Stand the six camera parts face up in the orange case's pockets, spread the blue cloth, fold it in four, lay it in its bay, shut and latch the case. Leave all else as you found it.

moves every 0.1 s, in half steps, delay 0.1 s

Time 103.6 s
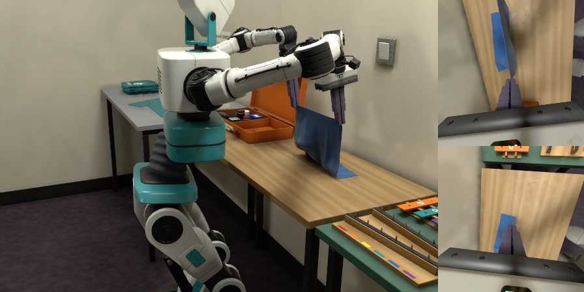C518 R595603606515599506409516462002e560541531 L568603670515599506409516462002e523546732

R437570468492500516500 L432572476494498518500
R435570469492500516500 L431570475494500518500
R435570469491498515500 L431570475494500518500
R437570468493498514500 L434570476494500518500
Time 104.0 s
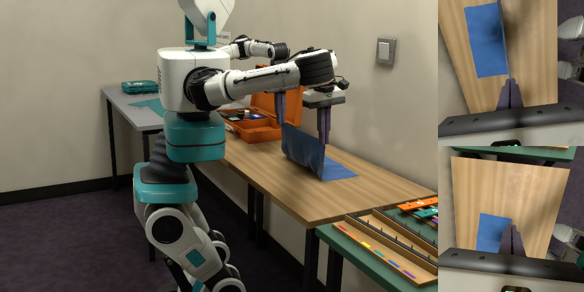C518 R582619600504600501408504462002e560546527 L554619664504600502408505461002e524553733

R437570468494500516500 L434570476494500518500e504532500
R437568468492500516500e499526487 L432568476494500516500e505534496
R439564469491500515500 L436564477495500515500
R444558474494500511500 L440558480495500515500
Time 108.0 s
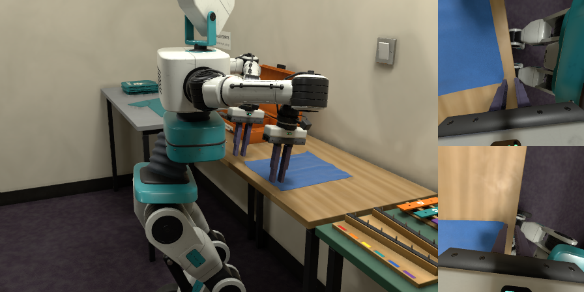C518 R546637585485599493409483462020e555554516 L519637649485599493409483461039e529565729

R577480535502500495500e519486529 L579480534503500497500
R592492540502500495500e523488540 L592494540503500497500
R595498541502500495500e525494544 L597498540502500495500
R596500543504500494500e525502544 L597498540503500492500
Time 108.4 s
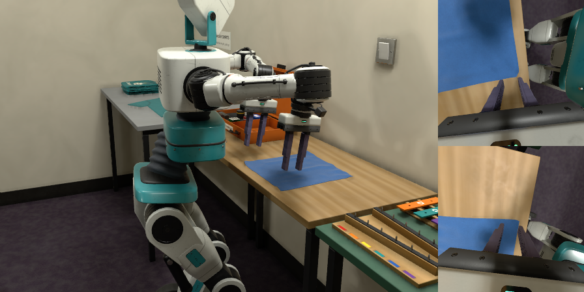C518 R564633592488599494408487462040e560552525 L536633657487599495409486461040e525563733

R596500543503498492500e524502548 L597498540503500492500
R596500543503498492500e523504549 L596500543503500492500
R596500543503500492500e521506552 L596500543505500491500
R597498542503500492500e519502557 L597498540505500491500
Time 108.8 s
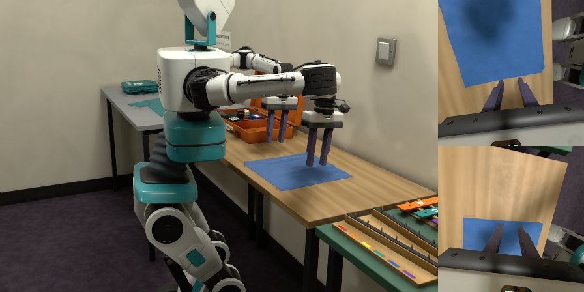C518 R585632602492600496408491461040e565553536 L558632666492600497408491461040e526562732

R596500543502500490500 L596498538503500492500
R592500540502500490500 L591500538503500492500
R582498535503500492500 L582500535503500492500e513492484
R561500527 L561500527
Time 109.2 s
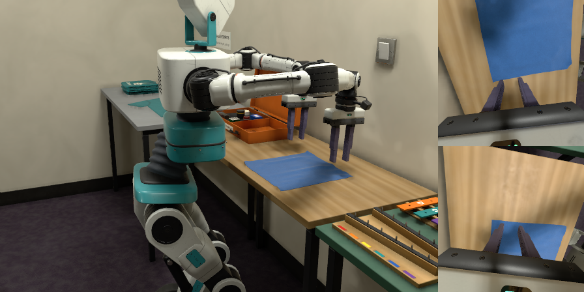C518 R605632611497600498408496461040e569554550 L578632674496600499408496461040e529561728

R540500518502500495500 L539498516502500495500
R521500509 L519500505
L506500500
hold
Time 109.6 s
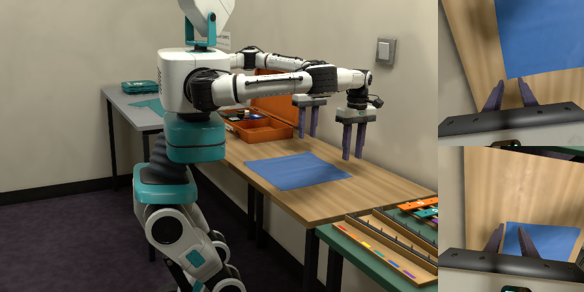C518 R613632614499600499408499461040e570555554 L586632677499600500408499461040e530561727

L500500500500500500500
hold
hold
R499512503500500500497 L498510501500500500497
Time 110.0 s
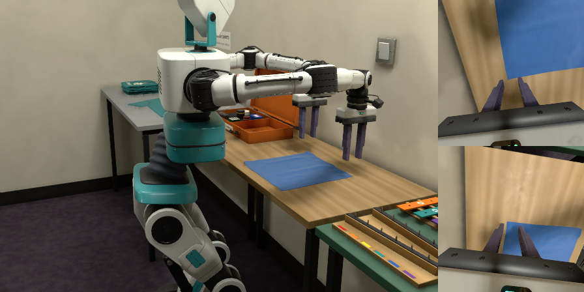C518 R613632614499600499408499461040e570555554 L586632678499600501408499461040e530561727

R500524504 L499524503
R499538509 L500538504498500501500
R498546510 L498546505
R499544507 L499542503
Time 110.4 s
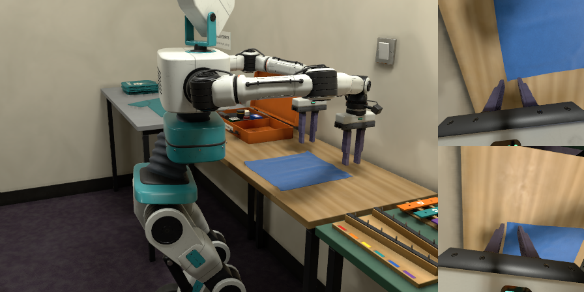C518 R612639616499600499408499461037e570559555 L585639678498600500408498461037e530565727

R500534504501500502500 L499534503
R499528503 L500528500
R499526503 L501526502
R500524500 L500524500
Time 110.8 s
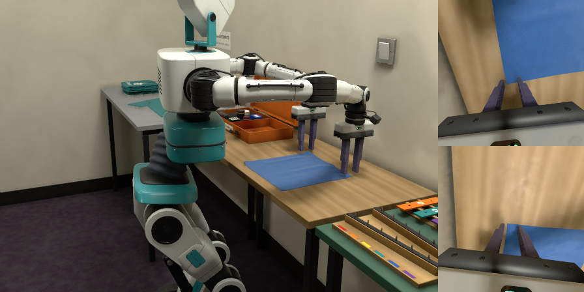C518 R612646616498600499408498461037e570563557 L585646679498600500408498461037e530568727

R502520499 L500522500
R502512499 L500512500
hold
hold
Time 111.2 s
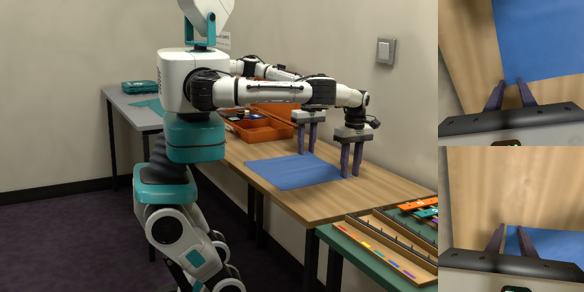C518 R612649616498600499408498461037e570564557 L585649679498600500408498461037e530570727

R500504500500498500463 L500504500500500500463
hold
hold
hold
hold
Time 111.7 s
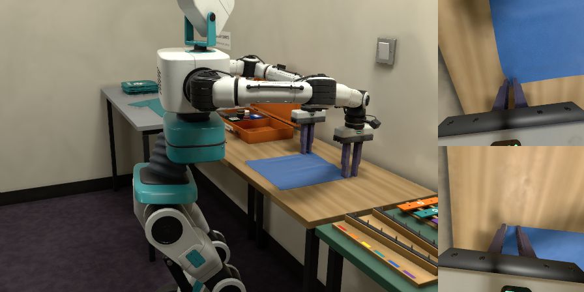C518 R612648616498600499408498460007e570564557 L586648678499600499408499461004e530569727

hold
hold
hold
R497492497 L491498499
R489478494499500498500 L483484496e493482509
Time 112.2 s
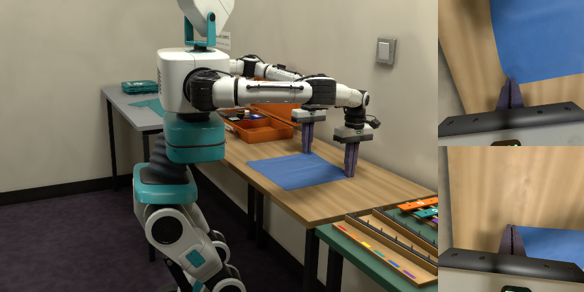C518 R612648616498600499408498460002e570564557 L585647678499600499408499461002e530569727

R480458489501500497500 L474470494
R470446486 L468452485500498500500
R462442481500500500500 L461444479
R453444476500500500500 L451444477502498499500
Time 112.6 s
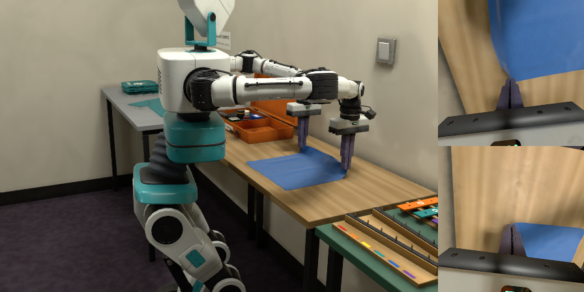C518 R606637613500600500408500460002e569557548 L578638675499600499408499460002e528564730

R445446473500498500500e485462448 L443446472
R438448470e481460449 L434446467
R430456466 L427456465499498503500
R426470463499498503500 L424468462
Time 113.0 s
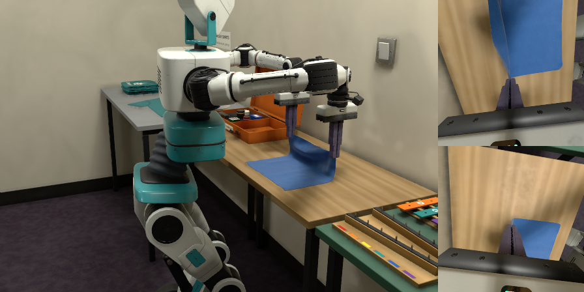C518 R592626606501600500409501459002e565549536 L564627668500600500409500459002e525558733

R427490465 L424488462499498503500
R429510465 L426510463501498502500e503494497
R434528467 L431528464
R438542470499498503500 L434540467499498503500
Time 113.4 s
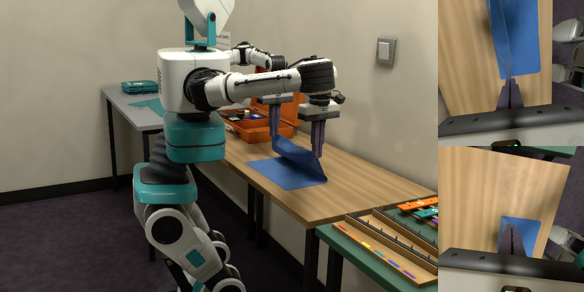C518 R576627599501600500409501458002e560550526 L547628660500600501409500458002e526557732

R440548471 L437548468
R443550472500498500500e487514475 L438550471
R451544477 L448544474500498500500
R462540481 L459538480
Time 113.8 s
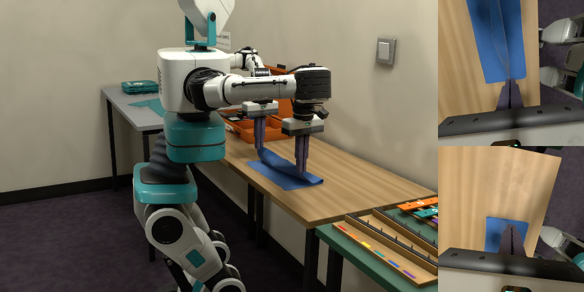C518 R564638593501600500410501457002e557553520 L534638654499600500410500457002e529563728

R470538484 L470536484
R476534488 L476534488
R482530492 L481530491
R486524493 L485524491
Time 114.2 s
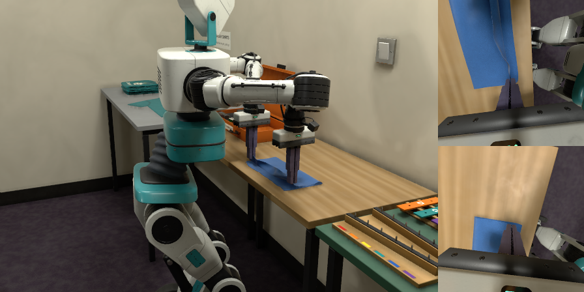C518 R558645590500600500410500457002e557557518 L528645651499600500410499457002e532568725

R493514494 L491514495
R497504499
hold
hold
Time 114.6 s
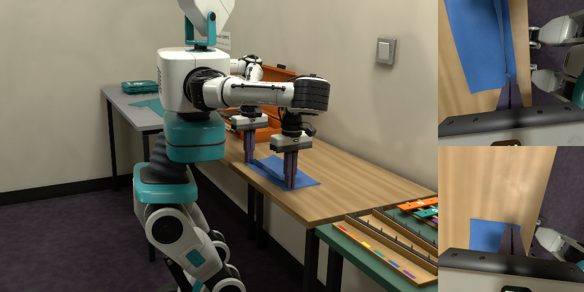C518 R557647589500600500410500457002e556558517 L527647650500600500410500457002e532569724

hold
hold
R500500500500500500518 L498502501500500500518
hold
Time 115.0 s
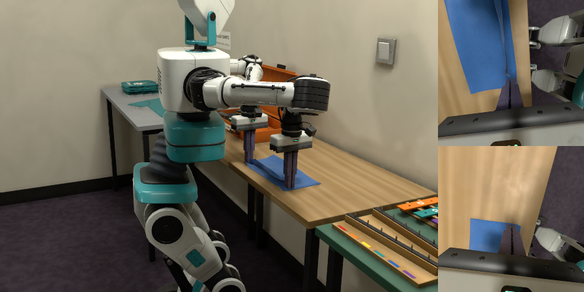C518 R557647589500600500410500457002e556558517 L527647650500600500410500457002e532569724

hold
L501502502
hold
hold
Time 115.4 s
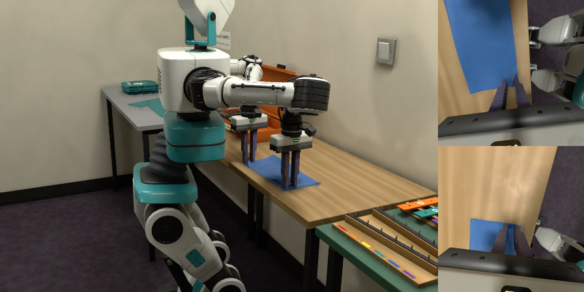C518 R557647589500600500410500457020e556558517 L527647650499600500410500457020e532569724

hold
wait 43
R494500496 L492500497
R481498491 L480498489
R470492484 L470494484
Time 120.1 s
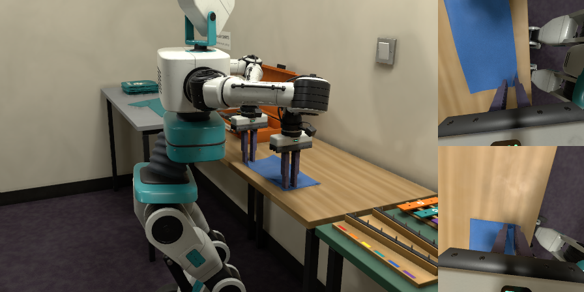C518 R556647589500600500410500457020e556559516 L526647650500600500410500457020e533569723

R464486480 L463488483
R468470485 L468470485
R482446494 L484446494500498500500
R492442516500510500520e505466511 L496440512501490502524
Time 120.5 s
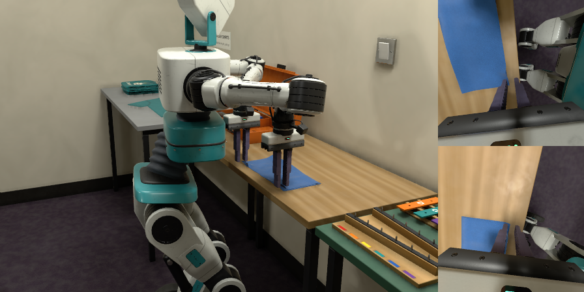C518 R549642586501600500410501457020e552556512 L519642646500600500410500456020e535566720

R492458542498528501500e530466542 L502448536502476504500
R489478563499540503500e545476572 L506460556502462506500
R489492574501546502500 L509472568503454507500
R489500578500548500500 L510480572503452507500
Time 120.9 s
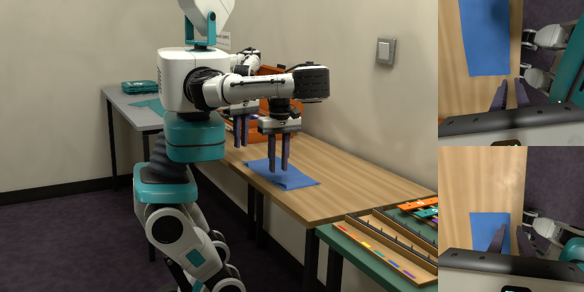C518 R547634596500600500402500479040e561550526 L520631655497600501422498438020e526561732

R487502579500550500500 L511482573503452507500
R487502579502550499500 L511482573503452503500
R488502576502550499500 L509482574503452501500
R489502578502550499500e516494584 L508482572502452499500
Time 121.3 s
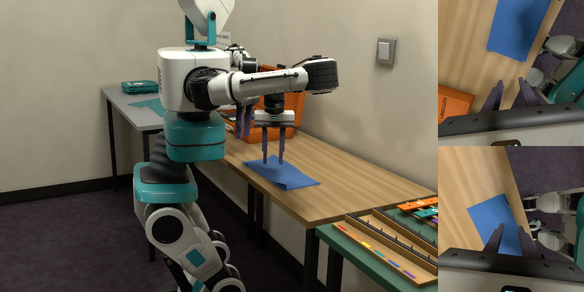C518 R544634613500600499401500517040e568550547 L522627672493600500450497413044e508559746

R487502579503550501500e509494583 L511482573502452495500
R488502576500550500500 L511480573503452492500
R488500576502548499500 L508480572503452492500
R488502576502548499500 L508482572504452494500
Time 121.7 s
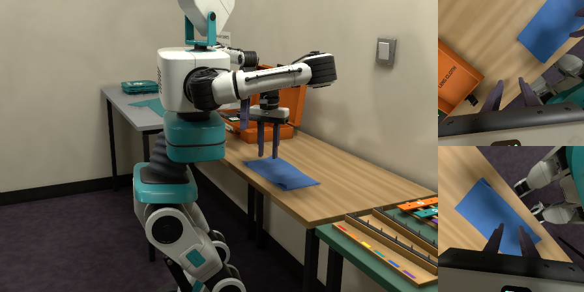C518 R542634631500600499415501553040e569549566 L525622688497600499486499401044e488559755

R488502576502550499500 L511482573503452497500
R488502576502548499500 L510482572502452499500
R489502572503546501500 L509484568500454500500
R492500560501538502500 L508486555502464499500
